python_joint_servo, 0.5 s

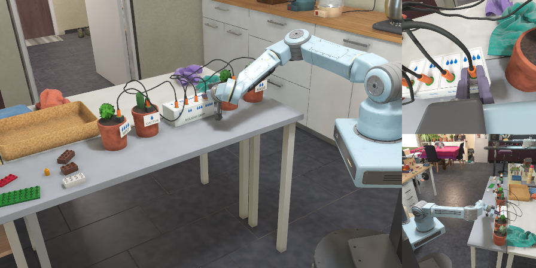R joints 60 84 68 102 54 -100 -38, 659 -305 853, 58 -72 -37, -78 -63 0, 12. Torso joints 504. Base. Camera 537 1239 1484, 8 -88 -46, -100 -7 -4
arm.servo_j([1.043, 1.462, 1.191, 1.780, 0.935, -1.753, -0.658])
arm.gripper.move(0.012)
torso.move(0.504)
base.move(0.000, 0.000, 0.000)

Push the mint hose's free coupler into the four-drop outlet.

arm.servo_j([1.049, 1.464, 1.204, 1.782, 0.944, -1.752, -0.672])
arm.gripper.move(0.022)
torso.move(0.502)
